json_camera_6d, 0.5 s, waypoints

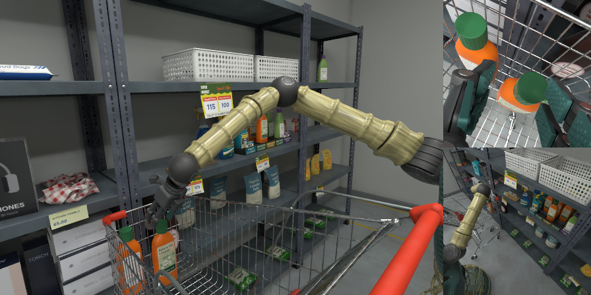R -208 231 841, -43 74 52, 61 -18 77, 55. Base. Camera 709, -4 -98 -21
{"arm": {"position": [-0.208, 0.231, 0.841], "rotation": [-0.667, -0.643, 0.376, 0.612, -0.185, 0.769], "gripper": 0.055}, "base": [0.000, 0.000, 0.000]}

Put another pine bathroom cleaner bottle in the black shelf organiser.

{"arm": {"position": [-0.201, 0.257, 0.833], "rotation": [-0.273, -0.928, 0.254, 0.877, -0.132, 0.463], "gripper": 0.055}, "base": [0.000, 0.000, 0.000]}
